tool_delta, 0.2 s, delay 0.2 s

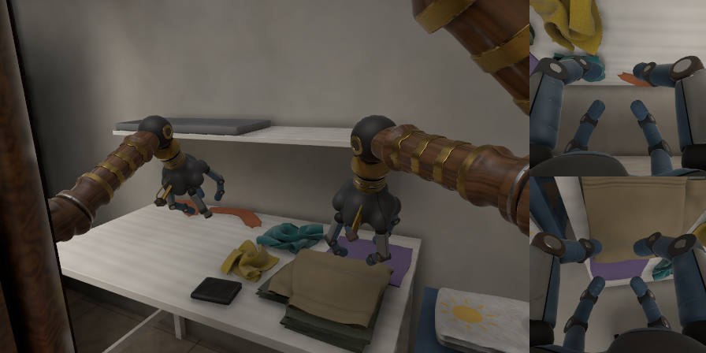R 204 353 731, 6 91 42, -31 -38 87, 64, tips 0 -42 179, 42 0 179, 0 41 179, -42 0 179. L -192 335 1001, 27 82 51, -90 41 -18, 64, tips 0 42 179, 42 -1 179, 0 -42 179, -42 0 179. Base. Camera 545, -1 25 97, 100 3 0

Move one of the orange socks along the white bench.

R520552509497485497499t500499500i501500501m500500500r500500500 L500500500500500500499t500500500i501500500m500500500r500500500 B500500500
